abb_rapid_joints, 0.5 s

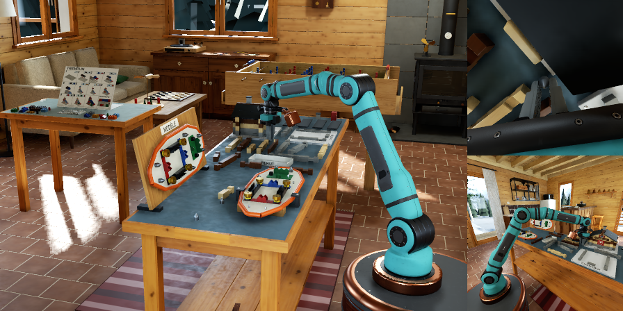R joints 62 28 76 0 76 167, 470 -760 27, 0 0 -100, -75 -66 0, 15. Base. Camera 965 1904 735, -11 -95 -28, -99 12 0
MoveAbsJ [61.7,27.7,76.4,0.0,75.6,167.1], vmax, fine, tool0;
g_MoveTo 15.0;
Set_base [0.0,0.0,0.0];

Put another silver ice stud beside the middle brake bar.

MoveAbsJ [59.3,21.2,78.9,0.0,79.7,148.9], vmax, fine, tool0;
g_MoveTo 0.0;
Set_base [0.0,-0.1,0.0];
